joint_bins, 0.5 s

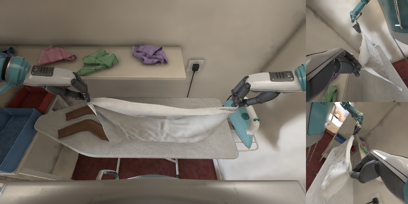R joints 33 91 -37 129 123 -45 -48, 322 -247 1257, 8 23 -97, 33 91 25, 0, tips 15 38 123, 21 48 125, 6 40 121. L joints 45 79 -44 127 114 -52 -39, 337 213 1257, 6 -23 -97, -27 93 -24, 0, tips 14 -55 122, 22 -60 125, 5 -39 120. Torso joints 539. Base. Head 0 54. Camera 90 0 1587, 58 0 -81, 0 -100 0

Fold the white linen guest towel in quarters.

128 131 127 126 134 128 122 0 128 128 128 128 128 128 128 128 128 127 130 129 127 132 128 124 0 128 128 128 128 128 128 128 128 128 128 128 128 128 128 128
